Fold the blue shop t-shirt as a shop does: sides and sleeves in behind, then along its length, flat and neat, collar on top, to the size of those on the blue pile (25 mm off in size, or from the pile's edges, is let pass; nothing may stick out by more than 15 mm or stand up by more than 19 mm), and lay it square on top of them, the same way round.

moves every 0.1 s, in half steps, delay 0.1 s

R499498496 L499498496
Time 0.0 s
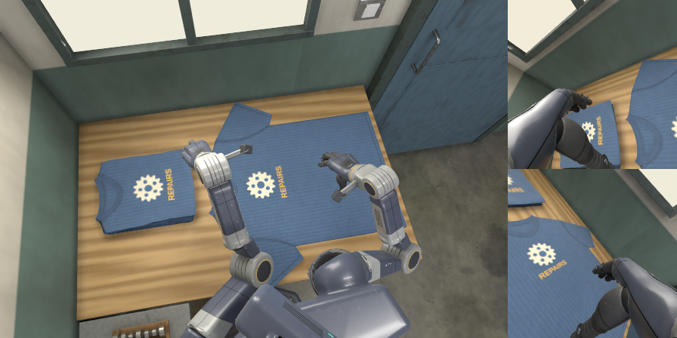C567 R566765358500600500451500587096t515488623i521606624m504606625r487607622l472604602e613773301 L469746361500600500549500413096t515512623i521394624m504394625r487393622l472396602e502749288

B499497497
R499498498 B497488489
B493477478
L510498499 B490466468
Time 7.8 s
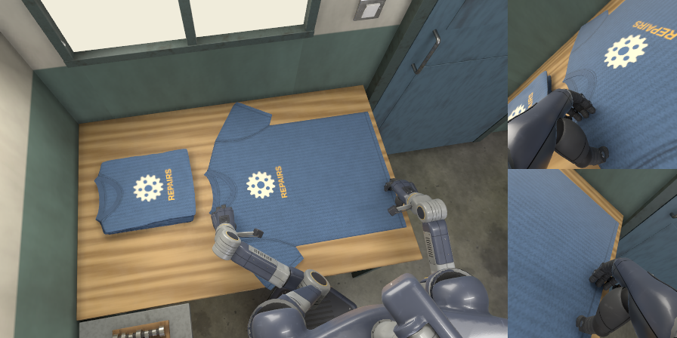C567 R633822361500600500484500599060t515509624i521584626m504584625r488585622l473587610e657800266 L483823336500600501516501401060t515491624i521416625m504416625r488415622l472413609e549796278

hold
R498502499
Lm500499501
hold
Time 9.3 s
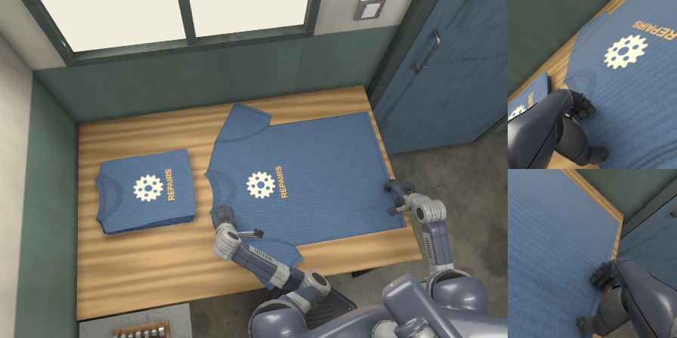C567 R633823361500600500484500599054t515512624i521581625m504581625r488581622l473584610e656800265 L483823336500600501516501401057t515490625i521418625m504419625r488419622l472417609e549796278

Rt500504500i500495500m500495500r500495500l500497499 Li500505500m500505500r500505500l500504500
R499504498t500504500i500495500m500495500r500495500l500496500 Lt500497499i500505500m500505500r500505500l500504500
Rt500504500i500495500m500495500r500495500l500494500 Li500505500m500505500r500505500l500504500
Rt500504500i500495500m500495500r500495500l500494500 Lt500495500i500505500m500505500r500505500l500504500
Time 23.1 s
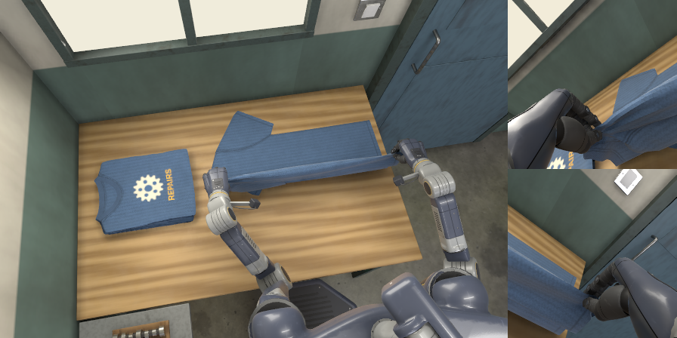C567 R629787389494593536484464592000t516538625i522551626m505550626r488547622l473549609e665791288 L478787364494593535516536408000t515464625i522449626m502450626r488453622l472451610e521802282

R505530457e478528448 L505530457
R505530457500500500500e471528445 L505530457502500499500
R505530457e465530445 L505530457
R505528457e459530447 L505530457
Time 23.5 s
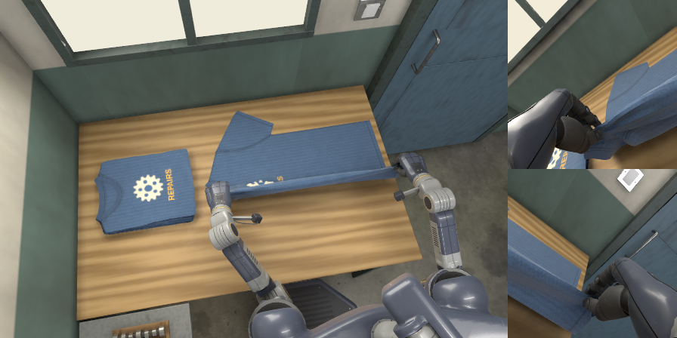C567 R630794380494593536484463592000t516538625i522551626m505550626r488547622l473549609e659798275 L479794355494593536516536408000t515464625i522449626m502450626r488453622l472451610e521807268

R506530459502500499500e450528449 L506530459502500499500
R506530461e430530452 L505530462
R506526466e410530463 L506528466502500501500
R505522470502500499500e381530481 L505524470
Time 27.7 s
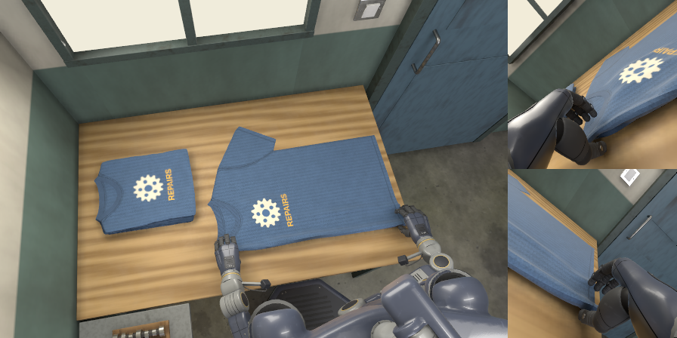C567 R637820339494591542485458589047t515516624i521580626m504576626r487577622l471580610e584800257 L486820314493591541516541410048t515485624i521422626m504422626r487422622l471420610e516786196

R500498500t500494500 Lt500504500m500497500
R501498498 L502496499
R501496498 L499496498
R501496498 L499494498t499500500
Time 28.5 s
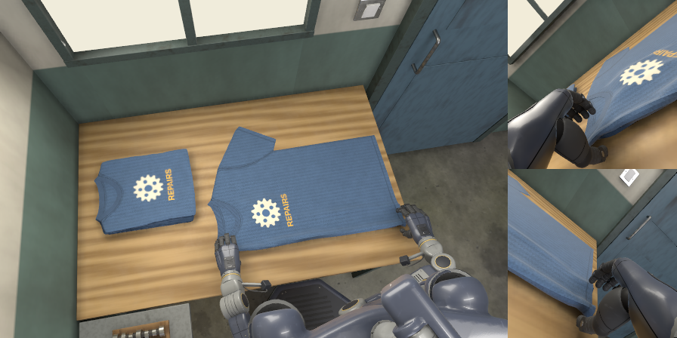C567 R637817338494591541485459590057t515510624i521582625m504582625r487583621l472584610e584800257 L486818312493592540516540410056t515489624i521418625m504418625r487418622l472415610e516786195

R501474489496500499500 L503472489496500499500
R502468493493500498500 L501468496494500500500e494508510
R502466499489500499500 L501464502489502499500
R499462511489500499500 L501462510489502497500
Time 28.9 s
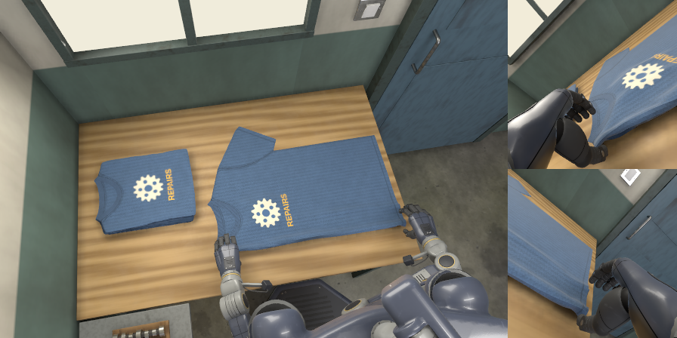C567 R637810336495593535485464592055t515511624i521582625m504582625r487583621l472584610e589802257 L487810311495594534515535408055t515488624i521418625m504418625r487418622l472415610e515788197

R496460517489500499500 L496460517489500499500
R496462524487500499500 L496460524487500499500
R497464528487500499500 L495464528487500499500
R496466532489500497500 L493468531487500499500
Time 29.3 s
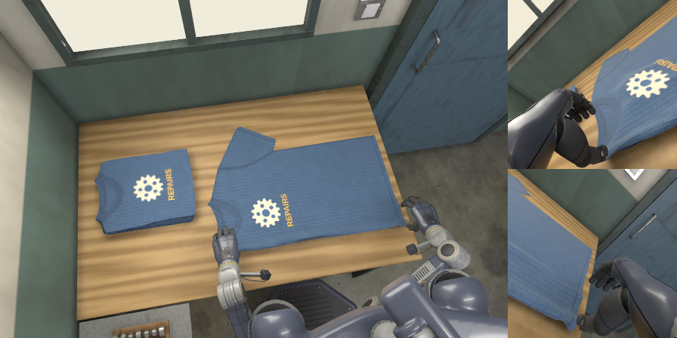C567 R637803340496596527484472595055t515511624i521582625m504582625r487583621l472584610e601807259 L486803315496596527516528405055t515488624i521418625m504418625r487418622l472415610e513798210

R496470532489500499500 L493472531487498499500
R496476532489500499500 L497476530487498497500
R496482532489500499500 L500482531487500497500
R494482533489500499500 L498484532489502499500
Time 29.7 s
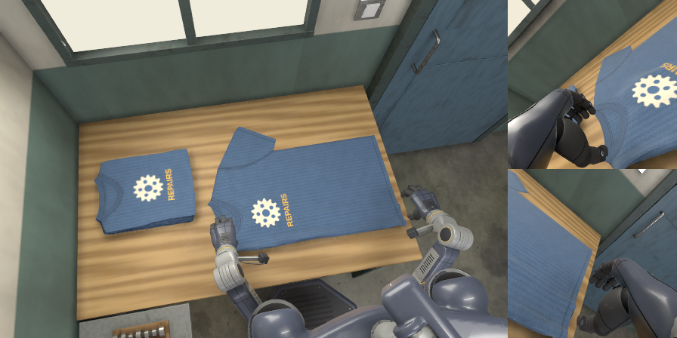C567 R636797347498598519484481597055t515511624i521582625m504582625r487583621l472584610e623809265 L485797322497598518517518403055t515488624i521418625m504418625r487418622l472415610e519809244

R494482533489500499500e583484542 L494482534489500499500
R493484535492500500500e574478545 L493482535489500499500
R493486537492500500500 L493484537489500499500
R492488539491498498500 L492488539489500499500
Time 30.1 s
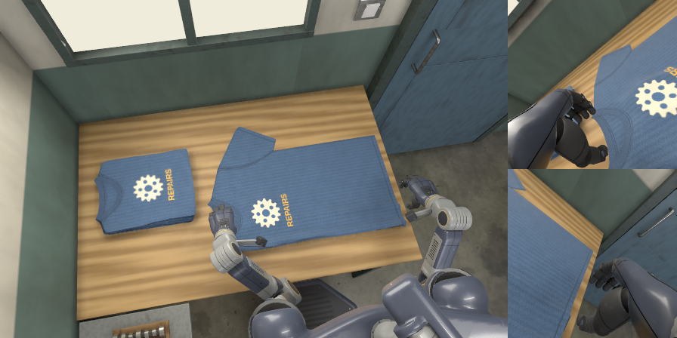C567 R634794356499600510484490598055t515511624i521582625m504582625r487583621l472584610e644805278 L484794330499600509517509402055t515488624i521418625m504418625r487418622l473415610e528803277

R492490539491500498500 L492490541491500498500
R493490535491500498500 L493492537492500500500
R493492531494500500500 L494492533494500500500
R496496526496500499500 L494494526496500499500
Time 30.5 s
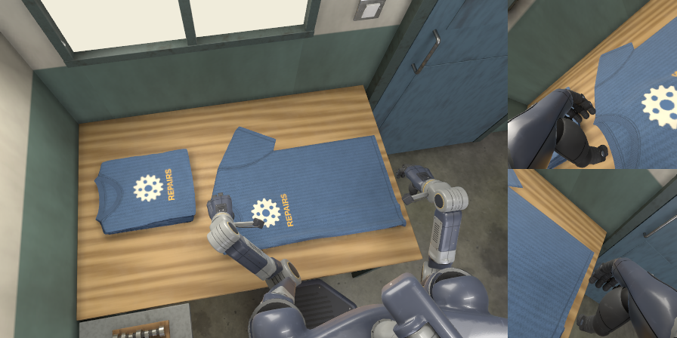C567 R633792364500600503483497599055t515511624i521582625m504582625r487583621l472584610e651800286 L482792338500600502517502401055t515488624i521418625m504418625r487418622l473415610e527799286

R497496519496500499500 L495498520496500499500
R497498513 L497500513
R498498507 L500500506
R498498501500500500500
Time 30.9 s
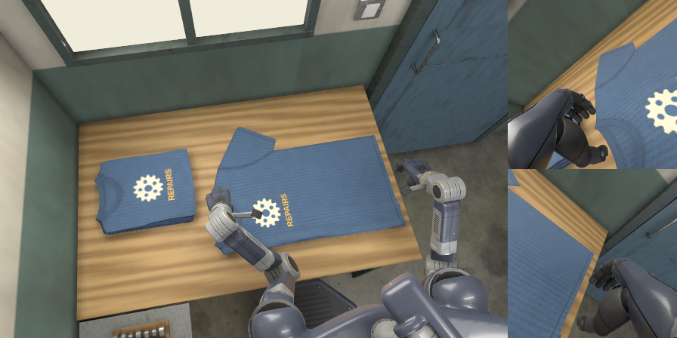C567 R632792368500600500483500599055t515511624i521582625m504582625r487583621l472584610e653797292 L482792342500600499516499401055t515488624i521418625m504418625r487418622l472415610e527796291

L499498498500500500500
hold
hold
hold
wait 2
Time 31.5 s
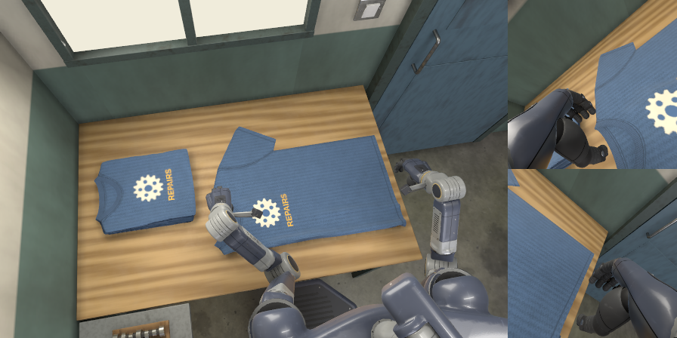C567 R632792368500600500483500599055t515511624i521582625m504582625r487583621l472584610e653797292 L482792342500600499516499401055t515488624i521418625m504418625r487418622l472415610e527796291

R497498497 L497500497
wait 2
R499498498
hold
R499498502t500505500i500495500m500495500r500495500l501497500 L499500502t500495500i500505500m500505500r500505500l500504500
R498500509 L498500509
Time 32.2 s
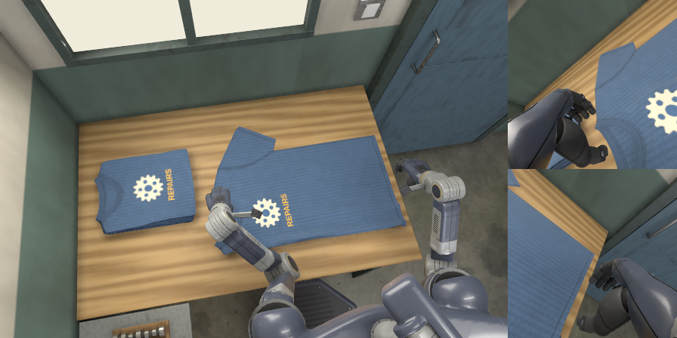C567 R632792368500600500483500599055t515511624i521582625m504582625r487583621l472584610e653797292 L481792342500600499516499401055t515488624i521418625m504418625r487418622l473415610e527796291

R497504519i500498500m500499500l500496500 L497502519t500499500i500501500m501500500l500504500
R493506531t501515498i500493499m500497499 L493506531t500491500i500504500m500502500r500501500
R490510542t500504500i500497500m500498500 L493514543t500499500i500501500
R488518551t501512498i500492499m500495499 L491518552t500492499i500505499
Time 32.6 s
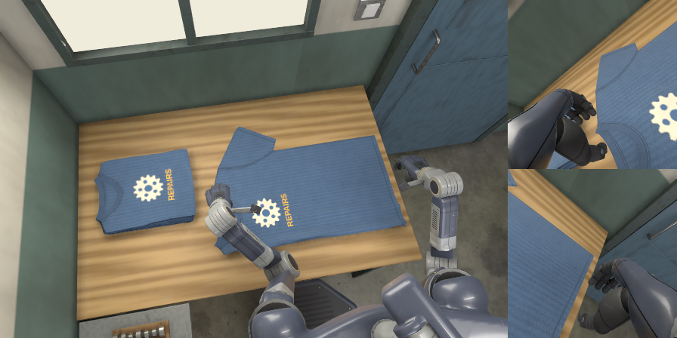C567 R631793372500600500483500599044t515519624i521577625m504578625r488578622l472580610e653796295 L481793347501600499517499401047t515484624i521422625m504421625r487423622l473420610e526795293

R487522555t500493501i500503501m500500501 L491522554t500503500i500499500
R489526552e500488523 L490526550e503490512
R489528546e500490516 L491530546
R490532542m500501500 L493532543
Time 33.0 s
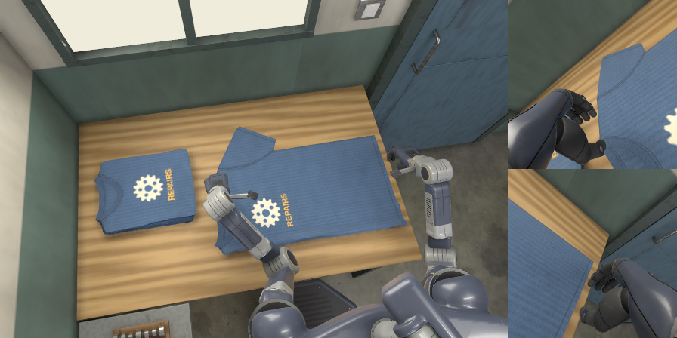C567 R629798384500600500483501599040t516520624i521575626m504576626r488578622l472579610e653793300 L479798359501600499516499401043t515482624i521424625m504423625r487423622l473420610e526793296

R493534537 L494534539
R494536533 L493538535
R493540531 L493542531
R492548527 L494548526
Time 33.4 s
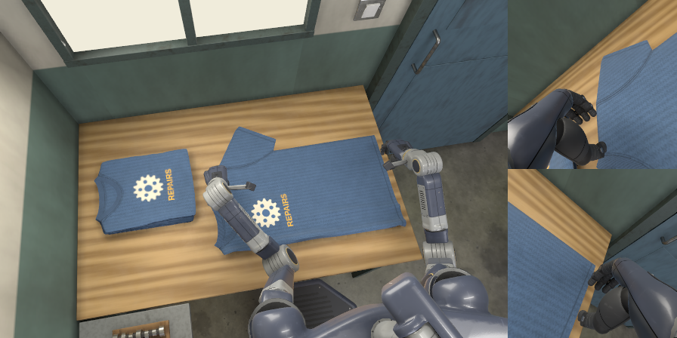C567 R627806393500600500483500599045t515517624i521577626m504577626r488578622l472579610e652792303 L477806368501600499516499401045t515483624i521423625m504423625r487423622l473420610e525793296

R495548522 L495548522
R496544516 L496544517
R498534509 L499534511
R499522504 L499522504
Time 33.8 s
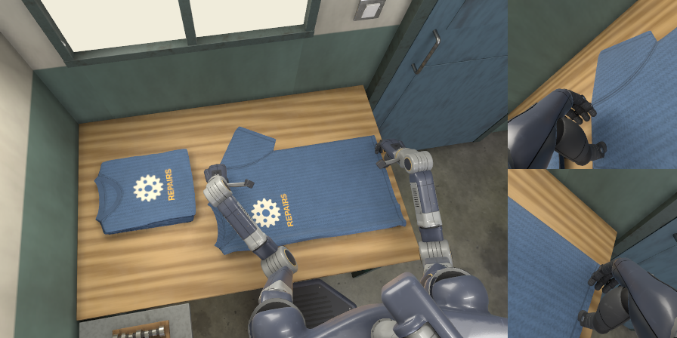C567 R626816399500600500483500599045t515517624i521577626m504577626r488578622l472579610e649793303 L476816374501600499516499401045t515483624i521423625m504423625r487423622l473420610e524794295

R499510502 L498512501
hold
hold
hold
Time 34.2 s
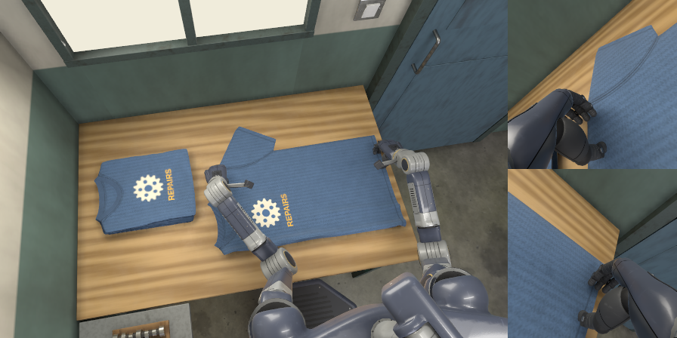C567 R626820400500600500483500599045t515517624i521577626m504577626r488578622l472579610e648794303 L476820375500600499516499401045t515483624i521423625m504423625r487423622l473420610e524794294

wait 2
R499500498 L500502500
R499502498 L500504500
R499502498 L499506498
R499502498 L499506498
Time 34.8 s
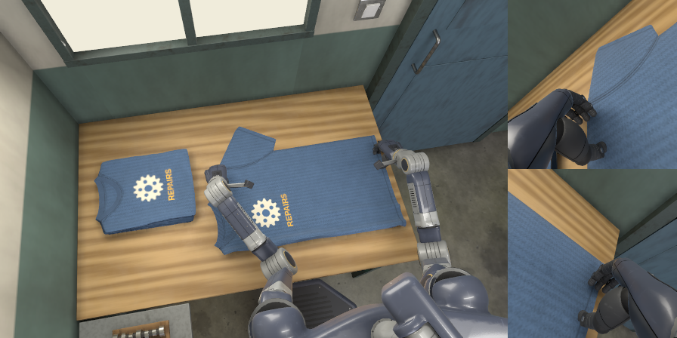C567 R626820400500600500483500599045t515517624i521577626m504577626r488578622l472579610e648794303 L476820375500600499516499401045t515483624i521423625m504423625r487423622l473420610e524795294

L501506498
R499500496 L501506498
R499502496 L499506498
R499502498 L499506498
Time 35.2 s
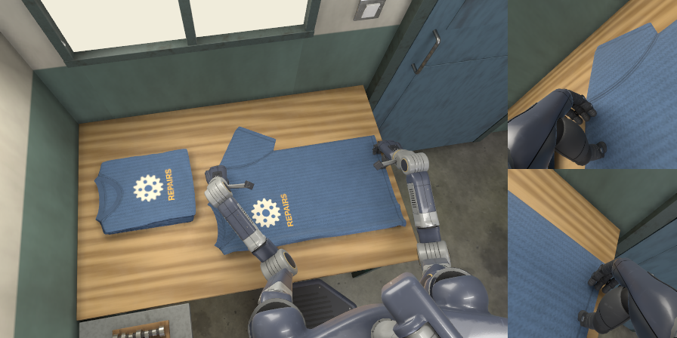C567 R626820400500600500483500599045t515517624i521577626m504577626r488578622l472579610e648794302 L476822375500600499517499401045t515483624i521423625m504423625r487423622l473420610e524795293

L499506498
R499502498 L499506498
L499506496
R499502498 L499508496m500499500
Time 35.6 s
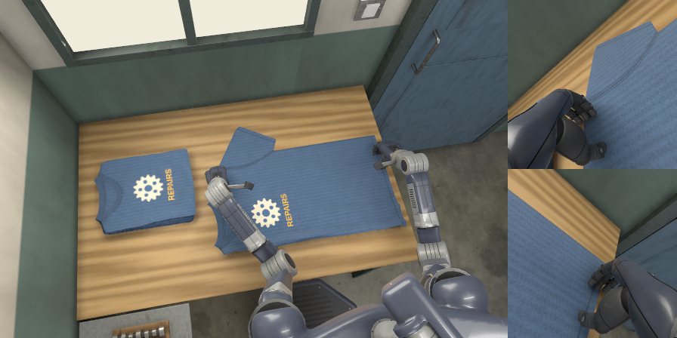C567 R626821400500600500483500599045t515517624i521577626m504577626r488578622l472579610e648794302 L476823375500600500517500401045t515483624i521423625m504424625r487423622l473420610e524795293

R500502500
R500502500
R498502499 L499510498m500499501
hold
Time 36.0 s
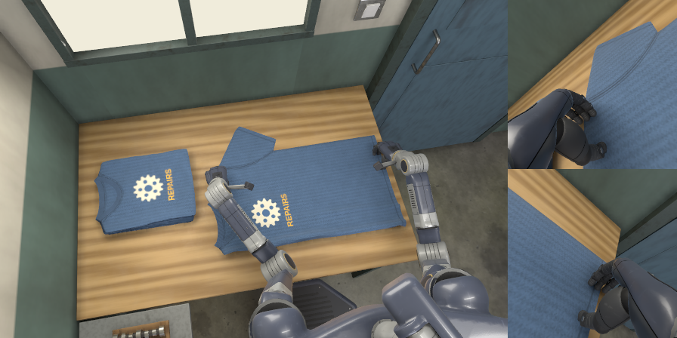C567 R626822400500600500483500599045t515517624i521577626m504577626r488578622l472579610e648795302 L476823375500600500517500401045t515484624i521423625m504424625r487423622l473420610e524795293

R498500499 L499510496t500499501
hold
Li501499501m500498501
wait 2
R499502498 L499510496
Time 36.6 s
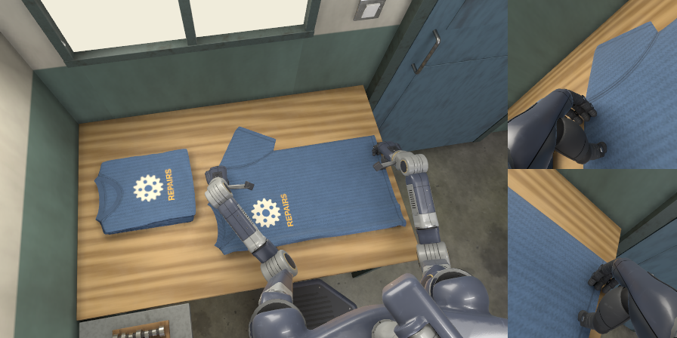C567 R626822400500600500483500599045t515517624i521577626m504577626r488578622l472579610e648795302 L476823375500600500517500401045t515483625i521424626m504423625r487423622l473420610e524795293

R499504498502500501500 L499508496498500501500t500499499i500499500
Lm500498500
R499504498i500500499
hold
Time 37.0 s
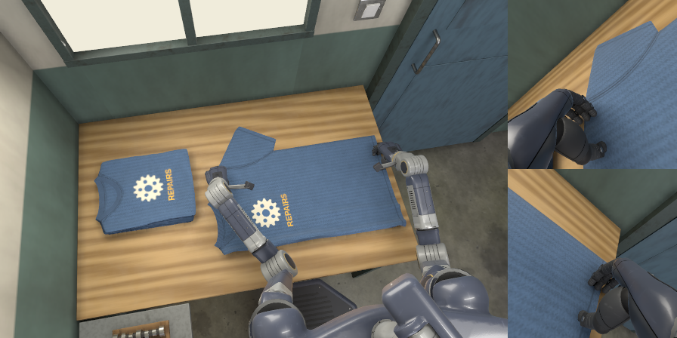C567 R626823400500600501483498599045t515517624i521577626m504577625r488578622l472579610e648795301 L476823375500600500517500401045t515483624i521423626m504423625r487423622l473420610e524795293

Rt499500500 Li500499500
hold
R499506498
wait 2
L499508498
Rm501501500 Li500499500
Lm500499501
hold
Rt500504500i500497500m500496500r500496500l500498500 Lt500496500i500504500m500503500r500504500l500502500
Rt500505500i500496500m499495500r500495500l500497500 L500508494t500495500i500505500m500505500r500505500l500503500
R500504494r500495500l500497500 L500508492m500505500r500505500l500503500
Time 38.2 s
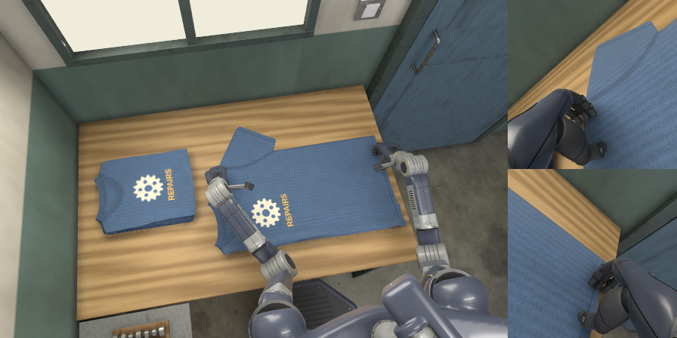C567 R626823400500600501483499599044t515517624i521576625m505577625r488577622l472579610e648795301 L476823375500600500517500401044t515483624i521424625m504423625r487423622l472421610e524795293

R500504492t500505500i500496500m500495500r500495500l500497500 L500510492t500496500i500505500m500505500r500505500l500503500
R500506494t500504500i500496500m500495500r500495500l500496500 L502508491t500496500i500505500m500505500r500505500l500504500
R500506494t500504500m500495500r500495500 L501508489i500505500m500505500r500505500
R500506492t500504500i500496500m500495500r500495500l500496500 L499510490t500496500i500505500m500505500r500505500l500504500
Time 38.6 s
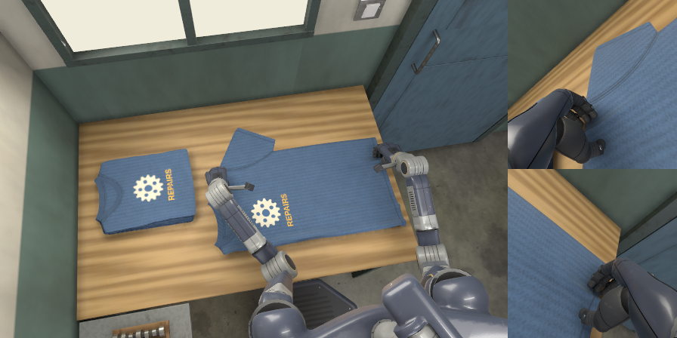C567 R626823399500600501483499599034t515521624i521571625m504570625r488570622l472575610e647796301 L476823374500600500517500401034t515478624i521429625m504430625r488430622l472425610e524796292

R502506491t500505500m500495500r500495500l500495500 L499510490t500496500i500505500m500505500r500505500l500504500
R502506491t500504500i500496500m500495500r500495500l501495500 L501508489i500505500m500505500r500505500l500504500
R500508492t500504500i500496500m500495500r500495500l501494500 L501508489t500496500i500505500m500505500r500505500l500505500
R500508492t500504500m500495500r500495500l500494500 L499508490t500497500i500505500m500505500r500505500l500505500
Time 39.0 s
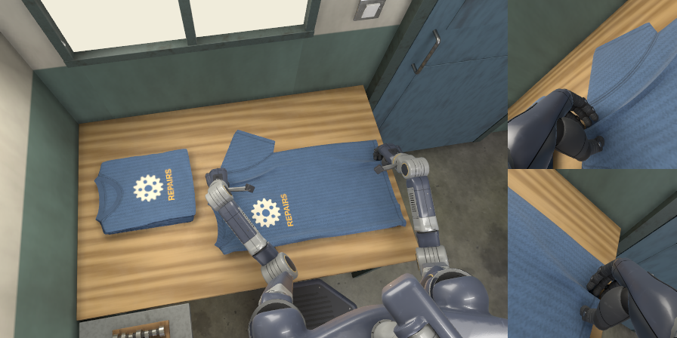C567 R626823398499600501483499599025t515526624i521567625m504564625r488564622l472569610e647796299 L476823373500600500517500401024t515473624i521434626m504435625r488437622l472430610e525797291

Rt500504500i500496500m500495500r500495500l500494500 L499508490t500497500i500506500m500505500r500505500l500506500
R502508493t500504500i500496500m500495500r500495500l500494500 L499510490t500496500i500506500m500505500r500505500l500506500
R502506491t500505500m500495500r500495500l500494500 L499510490i500506500m500505500r500505500l500506500
R502506491t500505500i500496500m500495500r500495500l500494500 L501510489t500496501i500506500m500505500r500505500l500506500
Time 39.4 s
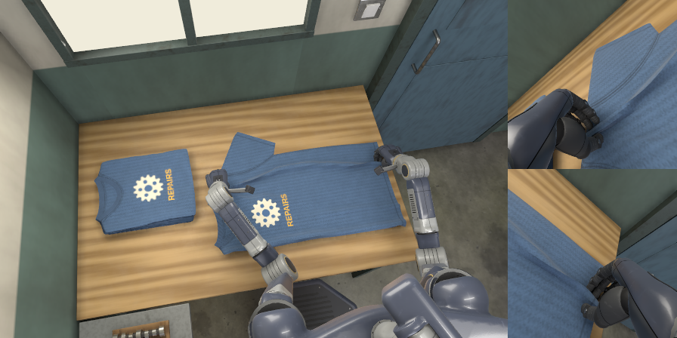C567 R626823397500600501483498599015t515530624i521562625m504558625r488558622l472562610e647797299 L477823372500600500517500401014t515469624i521440626m504441625r487443622l472437610e525797290

R500508492t500504500i500496500m500495500r500495500l500494499 L501510489t500496501i500506500m500505500r500505500l500506500
R500508492t500505500i500496500m500495500r500495500l500494499 L499510490t500495500i500507500m500506500r500506500l501506500
Rt500505500i500496500m500495500r500495500l500494500 L500510492t500494500i500508499m500506500r500506500l501506500
Rt500505500i500496500m500495500r500495500l500495500 Lt500493500i500509498m500506500l500506499
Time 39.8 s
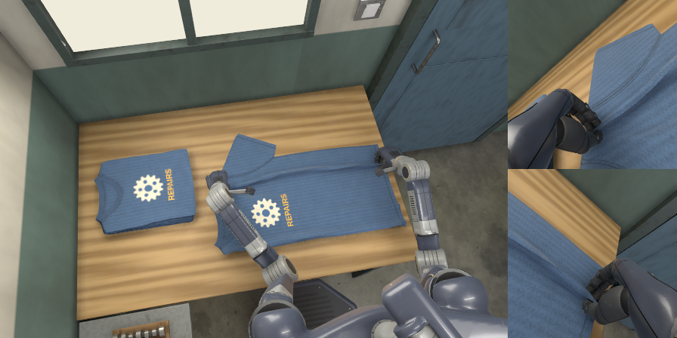C567 R627823395500600502483498599005t515535624i521558625m504553625r487552622l472554609e647797297 L477823371500600500517500401004t515465625i521445627m504446626r487449622l472444610e525798289

Rt500506500i500495500m500494500 Lt500493499m500506499l500505499
R501508498t500502499i500495500m500499499 L498510494t501488496i499508497m500505498
Ri500494499 L498510494t502474489i497515493m501509495
Ri500493499 L499508496t505461480i496522489m501512493
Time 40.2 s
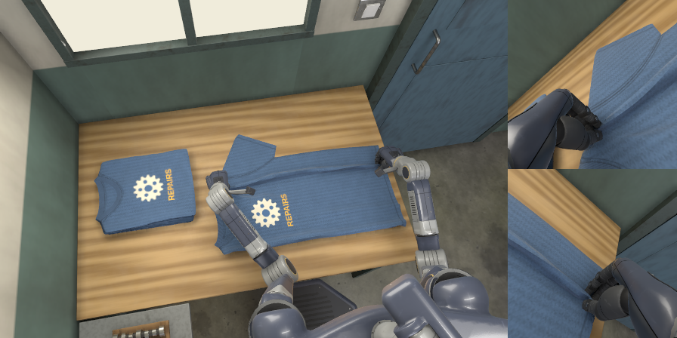C567 R627822395500600502483498599002t515535626i521555626m504550626r487547622l472549609e647797297 L477823370500600500517500401000t515464626i522449626m504450627r487453622l472451609e525798289

Rt500504499i500495499 Lt506459478i498524488m501513493
Rt501518495i499491497m501495498
Rt503531487i498485493m501491496
Rt505540479i498479489m501488494
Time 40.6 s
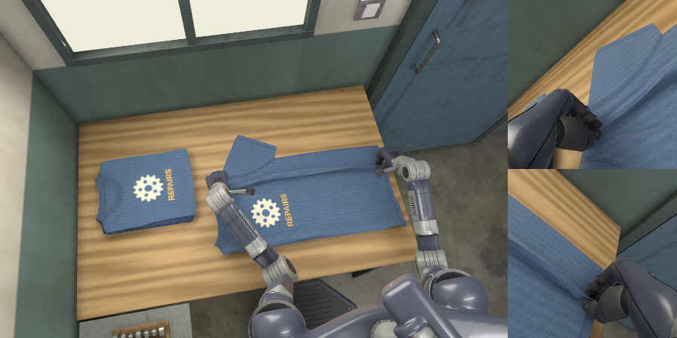C567 R627823395500600502483498599001t515536625i521552626m504551626r487547622l472549609e647797297 L477823370500600500517500401000t514462625i522449626m504450626r487453622l472451609e525798289

R499506498
L499506496
R499504496 L498504494
R500498494 L498498494
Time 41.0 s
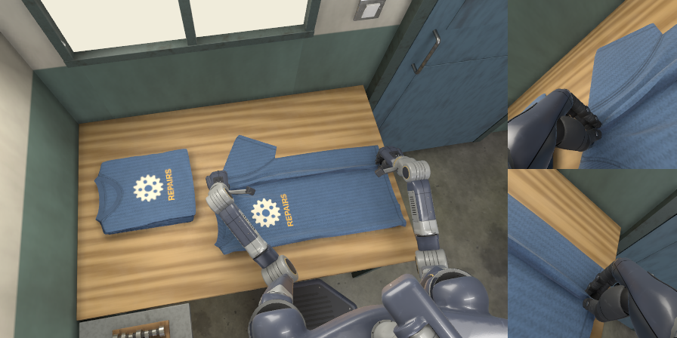C567 R627823395500600502483498599000t515537624i521553626m504552626r487547622l472549609e647798297 L477823370500600499517500401000t514462625i522449626m504450626r487453622l472451609e525798289

R502492493 L500492492
R504484491 L499484490
R503476487t505538480 L500478485
R502472485499500498500 L500472484
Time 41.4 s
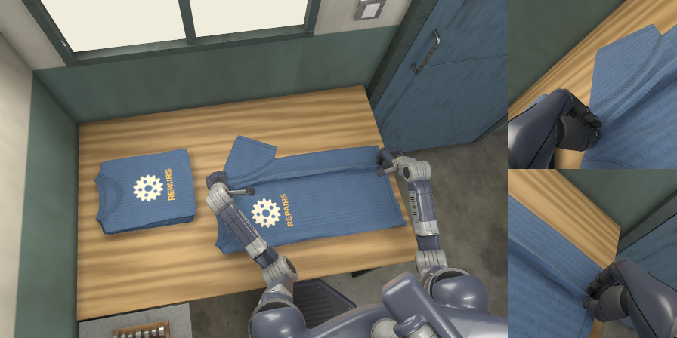C567 R627821394500600501483499599000t515538624i521553626m503552626r487547622l472549609e647798297 L477821369500600499517499401000t515462625i522449626m504450626r487453622l472451609e525798289

R504470483498500499500 L502470483
R505464480 L503466481
R506462476 L502462477
R505460472 L503460472
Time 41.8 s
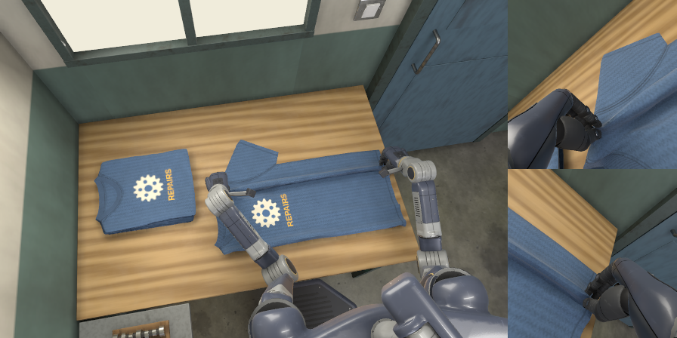C567 R628814391500600500483500599000t515538624i521553626m503552626r487547622l472549609e648797297 L477815365500600499517499401000t515462625i522449626m504450626r487453622l472451609e525798289

R505460470 L504460468
R504460468 L504460468500502500500
R506460466 L504460466
R505460464 L505460464
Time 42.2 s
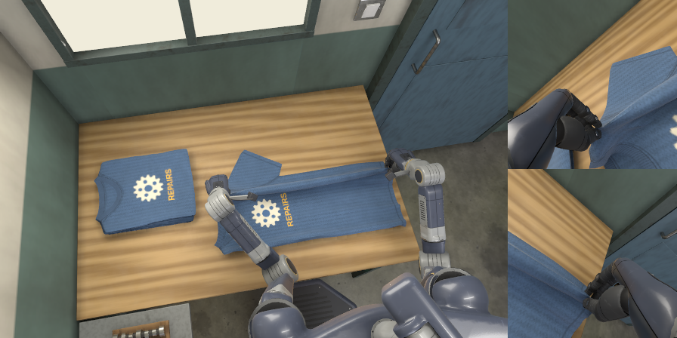C567 R629805383500600501483499599000t515538624i521553626m503552626r487547622l472549609e649797295 L479805358500600499516500401000t515462625i522449626m504450626r487453622l472451609e525797290

R505460462 L505462462
R506462461 L505464462
R506464461e514494498 L505464462
R505464462 L506464459
